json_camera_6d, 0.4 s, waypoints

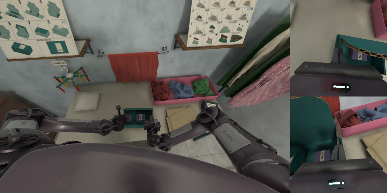R 53 162 764, 4 -45 89, 99 10 0, 2. L -160 147 769, -2 -6 100, 100 -8 1, 2. Base. Head 10 55. Camera 862, 0 -57 -82
{"right": {"position": [0.053, 0.162, 0.764], "rotation": [0.093, -0.888, -0.450, 0.995, 0.102, 0.003], "gripper": 0.002}, "left": {"position": [-0.160, 0.147, 0.769], "rotation": [-0.075, -0.995, -0.062, 0.997, -0.076, 0.015], "gripper": 0.002}, "base": [0.000, 0.000, 0.000], "head": [0.173, 0.961]}

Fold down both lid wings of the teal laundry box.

{"right": {"position": [0.058, 0.176, 0.772], "rotation": [0.043, -0.824, -0.565, 0.999, 0.046, 0.010], "gripper": 0.000}, "left": {"position": [-0.159, 0.161, 0.774], "rotation": [-0.053, -0.983, -0.178, 0.998, -0.056, 0.009], "gripper": 0.000}, "base": [0.000, 0.000, 0.000], "head": [0.172, 0.961]}
